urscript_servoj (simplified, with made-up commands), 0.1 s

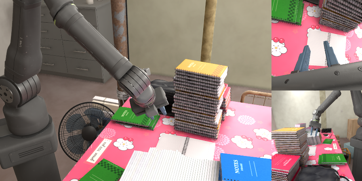R joints 52 29 101 46 53 29, 421 -305 160, 52 27 -81, 82 -42 38, 35. Camera 14 -957 679, 39 78 -48, 89 -46 -4
servoj([0.9078, 0.5062, 1.7651, 0.8050, 0.9255, 0.5104])
rq_move(174)

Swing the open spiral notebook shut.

servoj([0.8796, 0.6301, 1.6427, 0.7833, 0.9743, 0.8098])
